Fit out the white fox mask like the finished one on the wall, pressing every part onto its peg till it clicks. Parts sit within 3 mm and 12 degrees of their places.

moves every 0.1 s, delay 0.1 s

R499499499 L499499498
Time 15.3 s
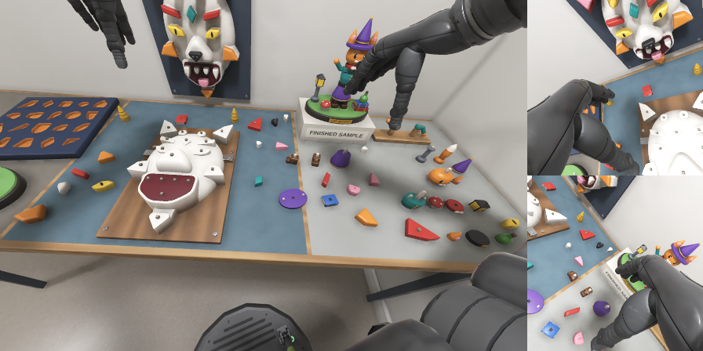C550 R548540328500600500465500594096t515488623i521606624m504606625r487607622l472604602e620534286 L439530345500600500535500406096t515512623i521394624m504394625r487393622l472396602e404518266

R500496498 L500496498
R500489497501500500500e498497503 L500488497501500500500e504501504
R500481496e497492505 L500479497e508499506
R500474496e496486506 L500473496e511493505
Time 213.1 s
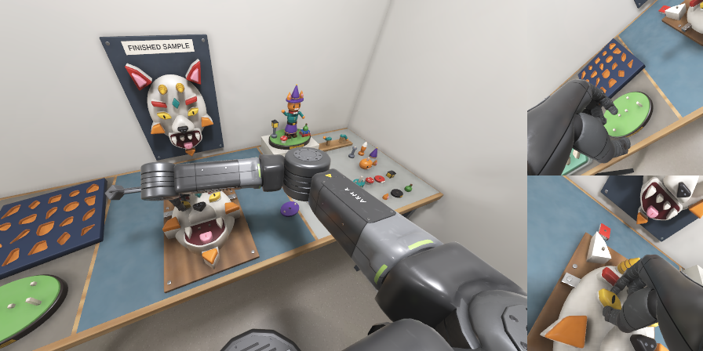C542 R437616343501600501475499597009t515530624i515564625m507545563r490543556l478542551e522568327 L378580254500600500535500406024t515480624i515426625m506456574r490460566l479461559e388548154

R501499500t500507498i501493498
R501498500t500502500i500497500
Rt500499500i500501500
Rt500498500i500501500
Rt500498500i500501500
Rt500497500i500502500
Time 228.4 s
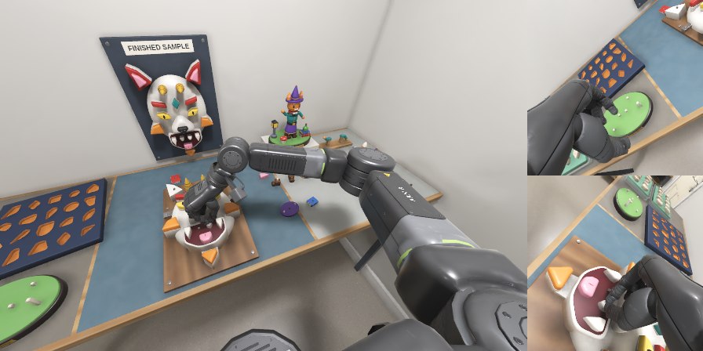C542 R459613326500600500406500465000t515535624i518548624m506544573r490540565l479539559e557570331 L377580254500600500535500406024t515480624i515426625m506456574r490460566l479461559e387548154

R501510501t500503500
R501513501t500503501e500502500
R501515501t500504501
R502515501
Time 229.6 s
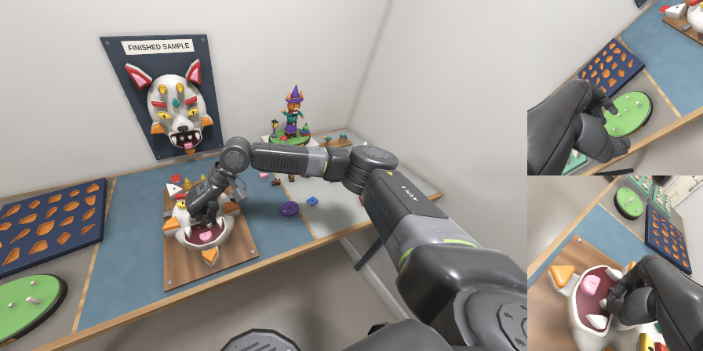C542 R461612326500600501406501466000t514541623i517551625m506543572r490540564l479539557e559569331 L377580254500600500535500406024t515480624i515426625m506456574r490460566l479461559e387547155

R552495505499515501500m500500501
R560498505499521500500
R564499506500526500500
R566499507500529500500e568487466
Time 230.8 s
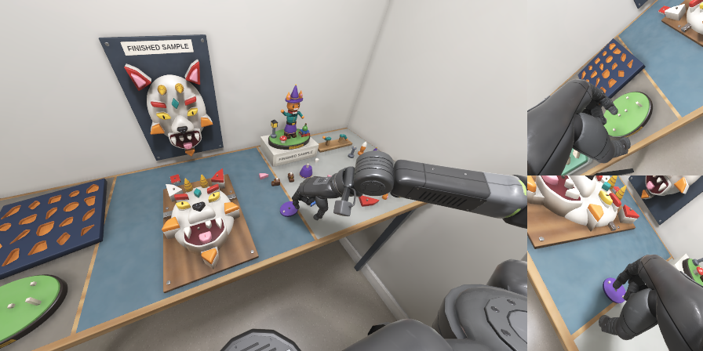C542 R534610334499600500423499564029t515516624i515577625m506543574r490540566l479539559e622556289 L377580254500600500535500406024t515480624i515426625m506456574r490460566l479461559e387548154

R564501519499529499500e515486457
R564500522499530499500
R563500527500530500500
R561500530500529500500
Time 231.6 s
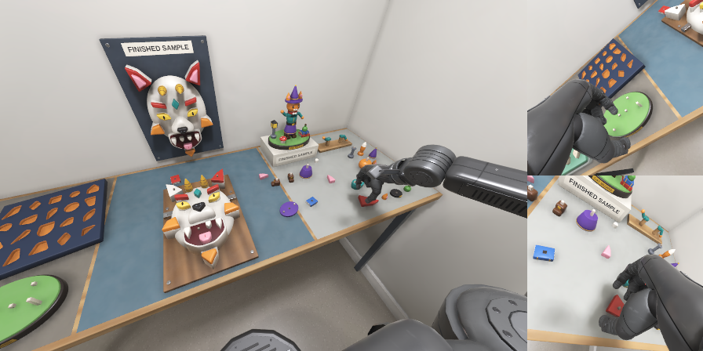C542 R583611355499600500493500600029t515516624i515577625m506543574r490540566l479539559e629548267 L377580254500600500535500406024t515480624i515426625m506456574r490460566l479461559e386548155

R533518525500514499500
R521525516500508499500
R510523508501504500500
R503513503
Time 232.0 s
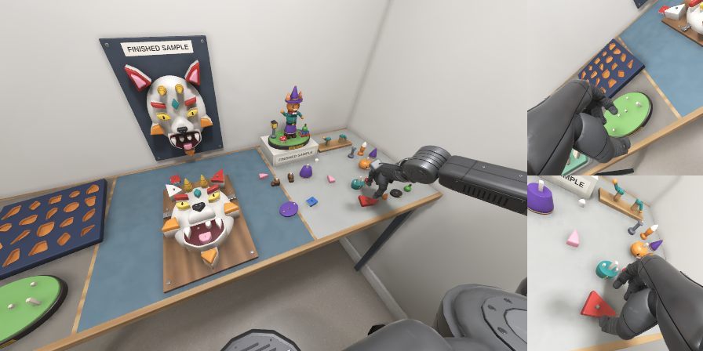C542 R595619363500600499510501599029t515516624i515577625m506543574r490540566l479539559e628549272 L377580254500600500535500406024t515480624i515426625m506456574r490460566l479461559e386548154

hold
R499499501500500499500
hold
hold
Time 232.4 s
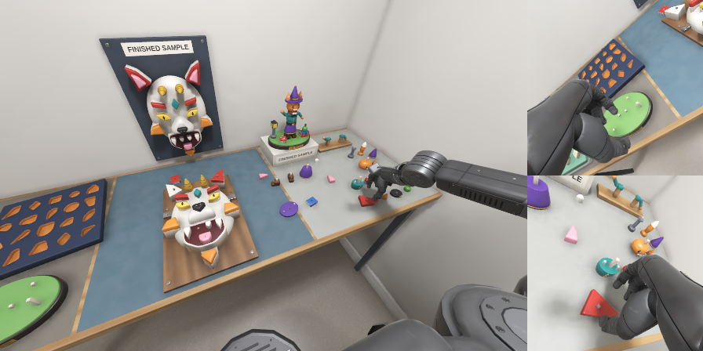C542 R596621364500600500511500599029t515516624i515577625m506543574r490540566l479539559e628550273 L377580254500600500535500406024t515480624i515426625m506456574r490460566l479461559e387548155

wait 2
R498500500
R497500500
hold
R499500501
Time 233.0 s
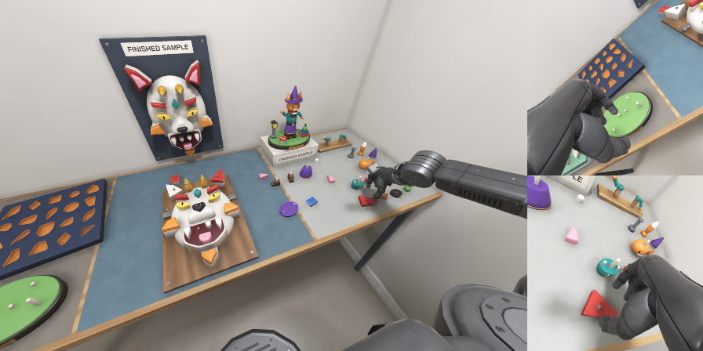C542 R595621364500600500511500599029t515516624i515577625m506543574r490540566l479539559e628550273 L377580254500600500535500406024t515480624i515426625m506456574r490460566l479461559e387548155

hold
hold
R499510501500499500500
R499520501
R500524501
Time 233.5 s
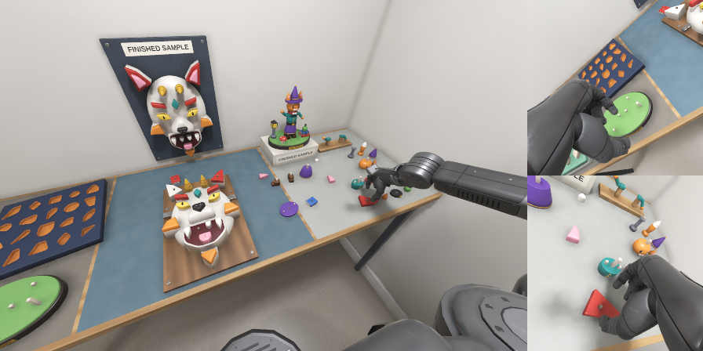C542 R595623364500600500511500599029t515516624i515577625m506543574r490540566l479539559e628550274 L377580254500600500535500406024t515480624i515426625m506456574r490460566l479461559e387548155

R500521501
R500516500
R499511500500499500500
R499506500
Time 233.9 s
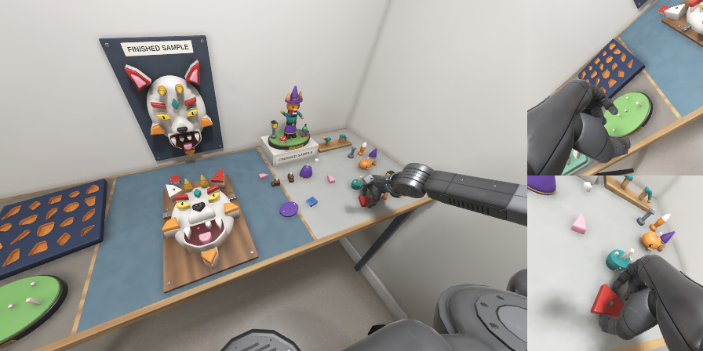C542 R595631364500600500510500599029t515516624i515577625m506543574r490540566l479539559e627551276 L377580254500600500535500406024t515480624i515426625m506456574r490460566l479461559e386548154

hold
hold
Rt500504500i500498500
Rt500506500i500495500
Rt500506500
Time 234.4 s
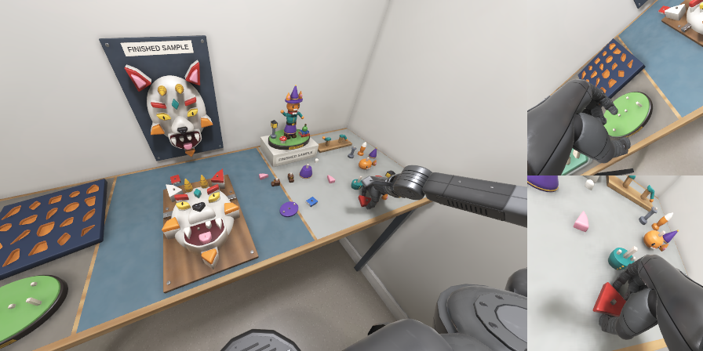C542 R595632364500600500510500600027t515518624i515576625m506543574r490540566l479539559e627551277 L377580254500600500535500406024t515480624i515426625m506456574r490460566l479461559e387548154

Rt500505500i500495500
Rt500499500i500499500
Rt500503499i500496499
Rt501508498i501492498m500500497r500500497l500500497
Rt501510498i501491498l501500497
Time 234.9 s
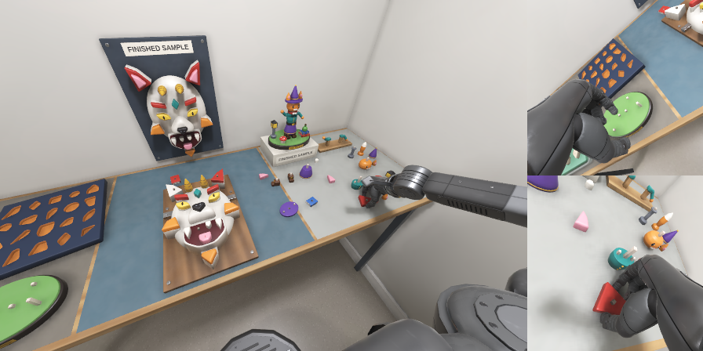C542 R595632364500600500510500600022t515521624i515572625m506543574r490540566l479539559e627551277 L377580254500600500535500406024t515480624i515426625m506456574r490460566l479461559e387548154

Rm500500497r500500497
Rm500500497r500500497l501501498
Rt500509499i501491499m500500497l500500498
Rm500500497r500500497l500500498
Rt500510498m500500497r500500497l500500498
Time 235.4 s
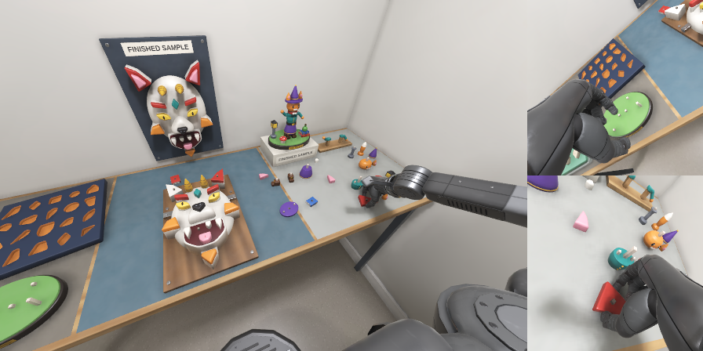C542 R595632364500600500510500600020t515522624i515572625m506543569r490540561l479540555e627551277 L377580254500600500535500406024t515480624i515426625m506456574r490460566l479461559e387548154

Rt501511498i501489498m500500497l500501498
R500493501t501512498m500500497r500501497l500501498
R500481501i501488498m500500497l500501498
R495469501500497500500m500501498e503499490
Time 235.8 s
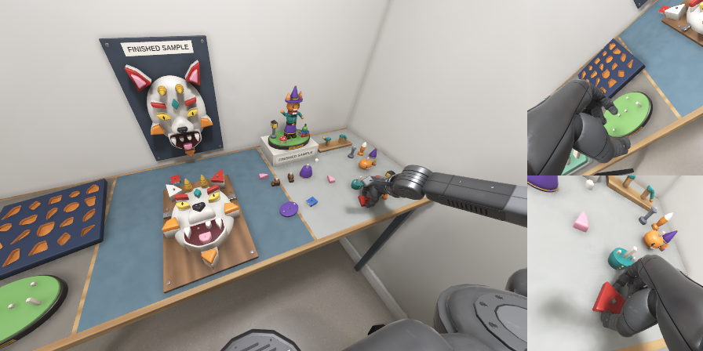C542 R595632364500600500510500600020t515523624i515572625m507543565r490540558l479540553e627551276 L377580254500600500535500406024t515480624i515426625m506456574r490460566l479461559e387548154

R487463500500491500500i502487497r500501499l500501499
R472465499500484500500t501512497m500502499
R455472499500477500500t501513497r499501499
R441482498499472500500r499501499
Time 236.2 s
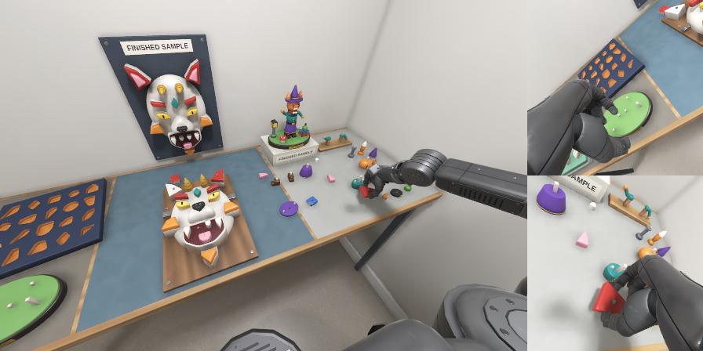C542 R590618364500600501499499600020t515523624i515571625m506544563r490541557l478542551e628550273 L377580254500600500535500406024t515480624i515426625m506456574r490460566l479461559e386548154

R434487498499470500500r500502499
R432489497500470500500
R432489498500470500500
R433490497500470500500
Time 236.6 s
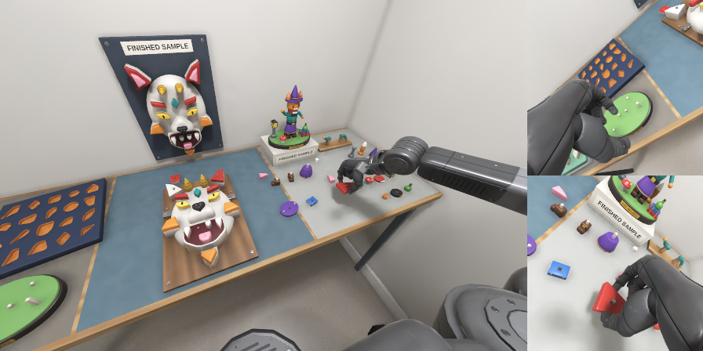C542 R566612362500600500460500592021t515523624i515571625m507545563r490543556l478542551e626553281 L377580254500600500535500406024t515480624i515426625m506456574r490460566l479461559e387548154

R435490497500470501500
R438490498500473501500
R443491498500476500500e475508537
R451492498500482500500e475504533
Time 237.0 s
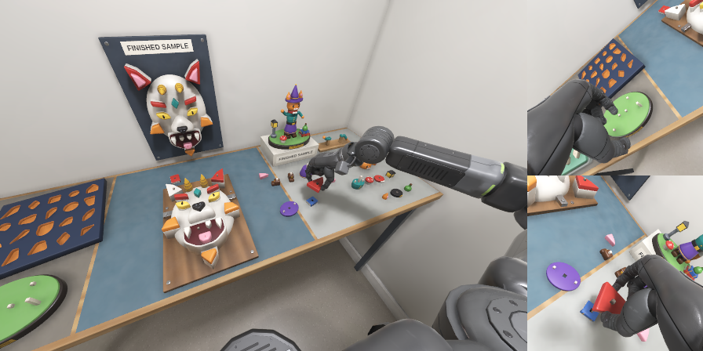C542 R540608361500600500427500569021t515523624i515571625m507545563r490543556l478542551e618558295 L377580254500600500535500406024t515480624i515426625m506456574r490460566l479461559e387548154

R460493499500489500500e479502526
R471496499
R486498500500499501500
hold
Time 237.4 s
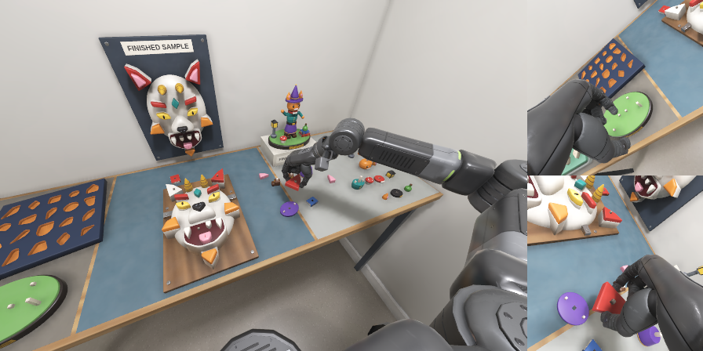C542 R523606360500600500416500554021t515523624i515571625m507545563r490543556l478542551e610559306 L377580254500600500535500406024t515480624i515426625m506456574r490460566l479461559e387548154

hold
R501500501500500500500
hold
B503498505
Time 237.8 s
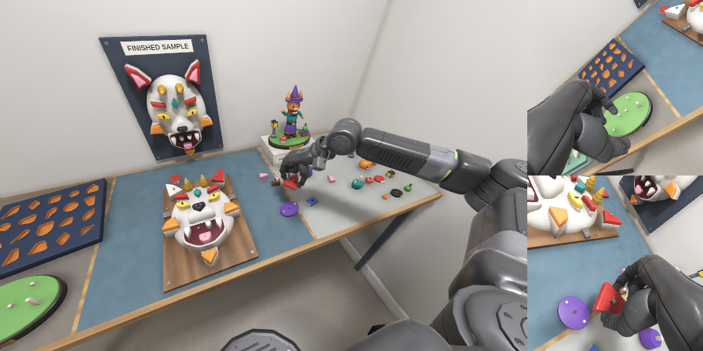C542 R523606360500600500416499554021t515523624i515571625m507545563r490543556l478542551e610559306 L377580254500600500535500406024t515480624i515426625m506456574r490460566l479461559e387548154

B511494517
R500500502 B522488535
B533483552
B540479563
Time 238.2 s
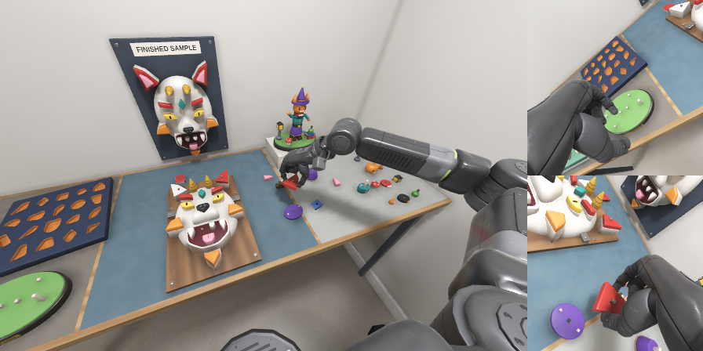C542 R523605361500600501416499554021t515523624i515571625m507545563r490543556l478542551e610560309 L377580254500600501535501406024t515480624i515426625m506456574r490460566l479461559e387548157

B542478565
B539479560
B532483550
B521489534
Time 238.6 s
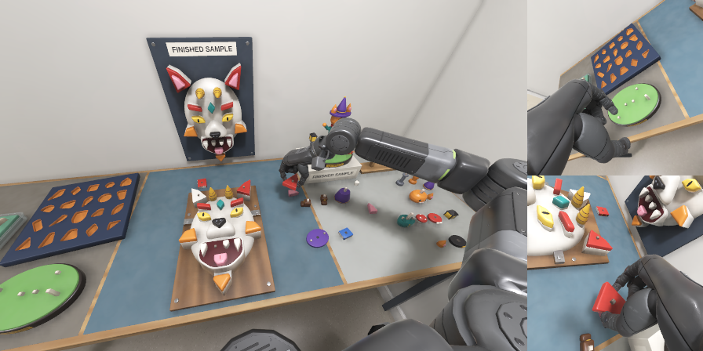C543 R522606359500600500416500554021t515523624i515571625m507545563r490543556l478542551e609559305 L377580253500600500535500406024t515480624i515426625m506456574r490460566l479461559e386547153

B509496516
hold
hold
hold
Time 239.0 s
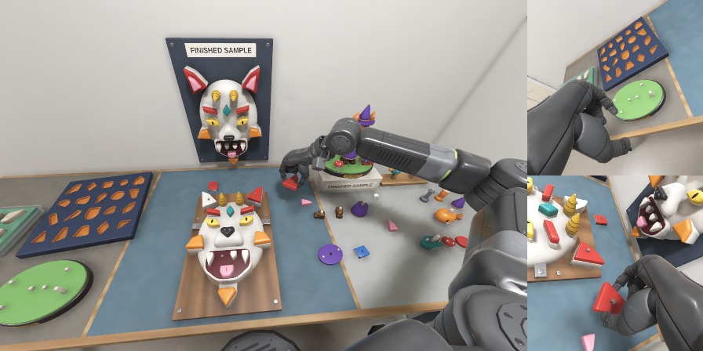C543 R522606359500600500416500554021t515523624i515571625m507545563r490543556l478542551e610559305 L377580253500600500535500406024t515480624i515426625m506456574r490460566l479461559e387548153

hold
hold
hold
hold
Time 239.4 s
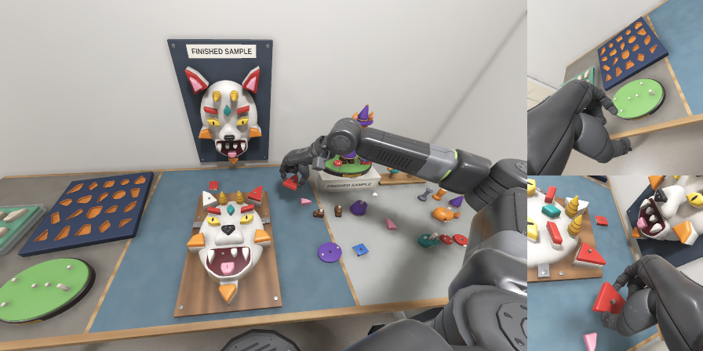C542 R523606360500600500416500554021t515523624i515571625m507545563r490543556l478542551e609559307 L377580254500600500535500406024t515480624i515426625m506456574r490460566l479461559e387548154

hold
R488498497500497500500t502514497
R476496495500493500500
R464494492500487500500
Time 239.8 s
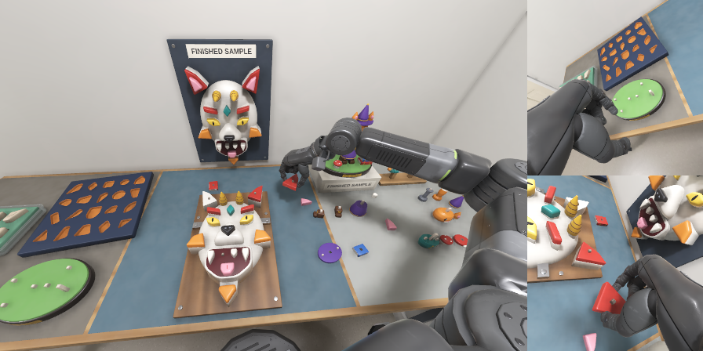C542 R521606359500600500416500554021t515523624i515571625m507545563r490543556l478542551e609559307 L377580254500600500535500406024t515480624i515426625m506456574r490460566l479461559e387548154

R459493491500483500500
R450492489500478500500
R446491488500476500500
R441490486500474500500e451500531
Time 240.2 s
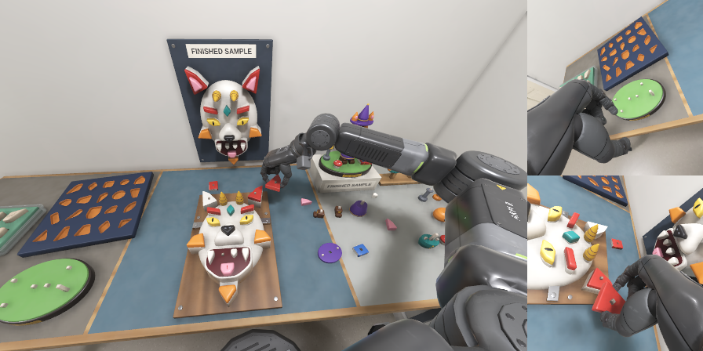C542 R505603355500600500406500534021t516523624i515571625m507545563r490543556l478542551e599561316 L377580254500600500535500406024t515480624i515426625m506456574r490460566l479461559e387548154

R439490485500473500500
R438490485500472500500
R439492487500472500500
R439497492500472500500
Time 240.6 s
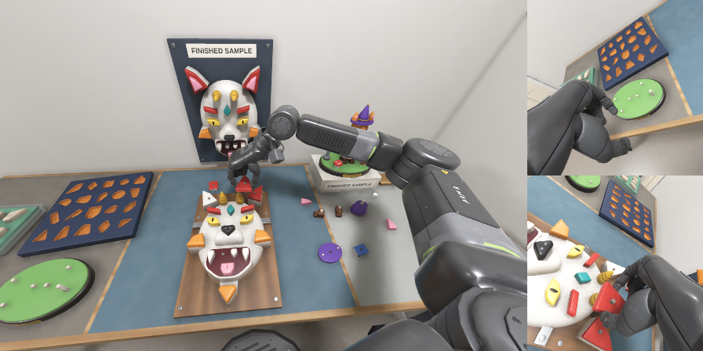C543 R482599349500600500400500497021t516523624i515571625m507545563r490543556l478542551e578562328 L377580253500600500535500406024t515480624i515426625m506456574r490460566l479461559e387548154

R443505499500474501500
R452515509500477501500e434505505
R465522518500481501500
R478524522500488500500
